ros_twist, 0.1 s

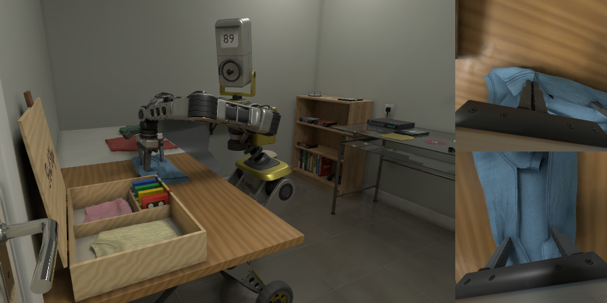R 371 -188 17, 0 22 -98, 100 -1 0, 79. L 447 -8 50, 11 -1 -99, -1 -100 1, 3. Base. Camera 738 1091 423, -49 -83 -27, -86 51 1

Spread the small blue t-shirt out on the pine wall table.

right_twist: {linear: {x: 0.000, y: 0.000, z: 0.000}, angular: {x: 0.00, y: 0.00, z: 0.00}}
right_gripper: {position: 0.080}
left_twist: {linear: {x: -0.036, y: 0.004, z: -0.053}, angular: {x: 0.00, y: 0.00, z: 0.00}}
left_gripper: {position: 0.000}
cmd_vel: {linear: {x: 0.000, y: 0.000}, angular: {z: 0.00}}
